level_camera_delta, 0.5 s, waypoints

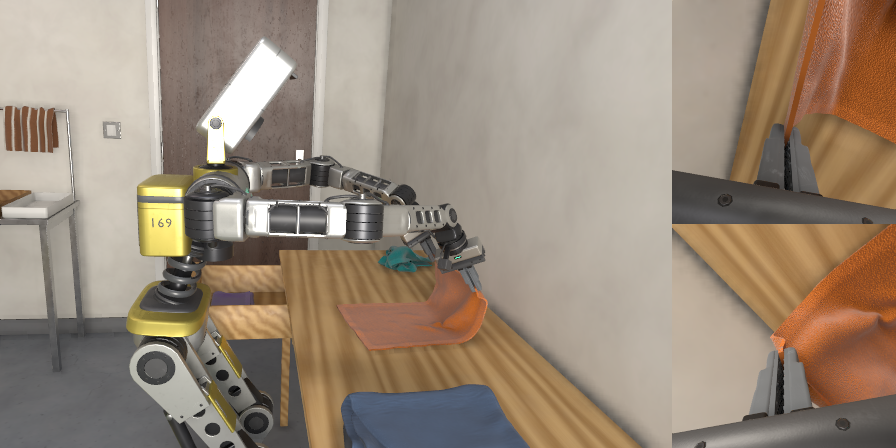R 371 438 1192, 53 84 13, -82 46 35, 3. L 310 439 1431, 52 84 13, -82 54 -20, 3. Base. Camera 1363, 1 24 97, 100 -5 0

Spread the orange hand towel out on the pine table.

R473536494499499502497 L470536494500498502497 B500500500
